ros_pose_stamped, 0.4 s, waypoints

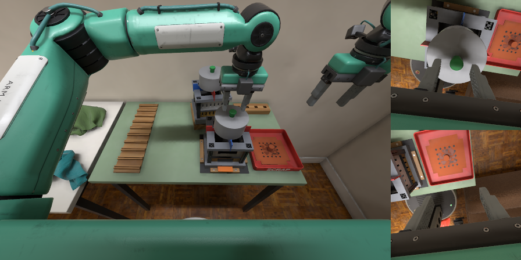R 452 -375 313, 1 0 -100, -2 -100 0, 75. L 476 -124 272, 0 1 -100, -2 -100 -1, 48. Base. Head 0 50. Camera 132 -3 571, 64 0 -77, 0 -100 0
right_pose: {position: {x: 0.4517, y: -0.3751, z: 0.3126}, orientation: {x: -1.000, y: 0.009, z: -0.003, w: 0.001}}
right_gripper: {position: 0.0755}
left_pose: {position: {x: 0.4759, y: -0.1242, z: 0.2721}, orientation: {x: -1.000, y: 0.008, z: 0.001, w: 0.005}}
left_gripper: {position: 0.0481}
base: {forward: 0.0000, left: 0.0000, turn_left: 0.000}
head: {pan: -0.001, tilt: 0.874}

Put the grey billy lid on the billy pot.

right_pose: {position: {x: 0.4514, y: -0.3750, z: 0.3131}, orientation: {x: -1.000, y: 0.010, z: -0.003, w: 0.001}}
left_pose: {position: {x: 0.4650, y: -0.0622, z: 0.3226}, orientation: {x: -1.000, y: 0.008, z: -0.003, w: 0.005}}
left_gripper: {position: 0.0751}
base: {forward: 0.0001, left: -0.0001, turn_left: 0.000}
